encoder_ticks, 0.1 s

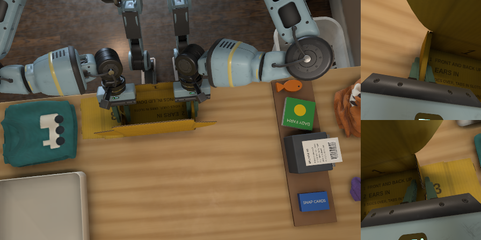R joints 99 35 -110 131 24 -87 105, 421 -119 43, 60 2 -80, 3 -100 1, 22. L joints 112 25 -126 129 -151 81 -56, 419 110 28, 60 1 -80, 3 -100 1, 9. Torso joints 423. Base. Camera 578 54 942, -15 1 -99, 8 100 0
3171,2444,800,3543,2323,1060,3242,22,3323,2327,616,3511,330,2973,1408,9,423,0,0,2048

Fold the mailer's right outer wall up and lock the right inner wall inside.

3201,2452,828,3550,2472,1083,3213,22,3308,2322,604,3502,307,2978,1420,8,422,0,0,2048
